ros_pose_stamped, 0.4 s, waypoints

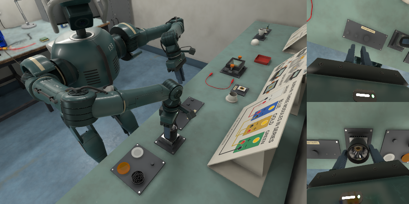R 457 37 82, 1 1 -100, 25 -97 0, 64. L 353 272 159, 34 5 -94, 14 -99 0, 18. Base. Camera 728 -381 671, -49 57 -66, 77 63 -3
right_pose: {position: {x: 0.4567, y: 0.0374, z: 0.0818}, orientation: {x: -0.992, y: -0.126, z: -0.007, w: 0.003}}
right_gripper: {position: 0.0635}
left_pose: {position: {x: 0.3530, y: 0.2723, z: 0.1585}, orientation: {x: -0.983, y: -0.066, z: -0.172, w: 0.014}}
left_gripper: {position: 0.0184}
base: {forward: 0.0000, left: 0.0000, turn_left: 0.000}

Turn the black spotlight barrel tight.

right_pose: {position: {x: 0.4572, y: 0.0371, z: 0.0815}, orientation: {x: -0.839, y: -0.545, z: -0.008, w: -0.003}}
base: {forward: 0.0000, left: 0.0001, turn_left: 0.000}
